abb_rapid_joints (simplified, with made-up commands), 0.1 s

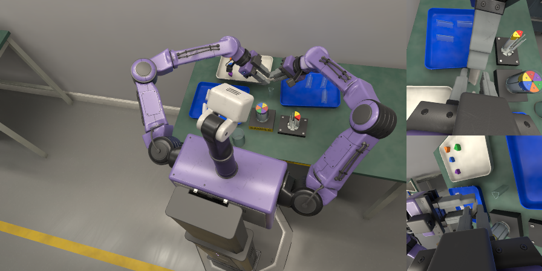R joints 137 24 39 95 17 -52 26, 522 -9 150, 0 71 -70, -1 -70 -71, 12. L joints 118 39 63 97 -18 -56 -42, 520 22 127, 0 -70 -71, -100 0 0, 27. Torso joints 591. Base. Camera -252 -227 1257, 35 31 -88, 37 -91 -17
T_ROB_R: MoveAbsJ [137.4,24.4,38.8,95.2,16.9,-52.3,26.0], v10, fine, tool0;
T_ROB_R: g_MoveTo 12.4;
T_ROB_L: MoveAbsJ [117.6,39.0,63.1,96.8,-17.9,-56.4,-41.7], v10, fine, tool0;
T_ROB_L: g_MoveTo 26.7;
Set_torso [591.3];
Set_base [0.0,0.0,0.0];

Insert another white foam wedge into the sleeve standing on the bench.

T_ROB_R: MoveAbsJ [137.4,24.4,38.8,95.1,17.0,-52.4,26.1], v10, fine, tool0;
T_ROB_R: g_MoveTo 7.0;
T_ROB_L: g_MoveTo 29.8;
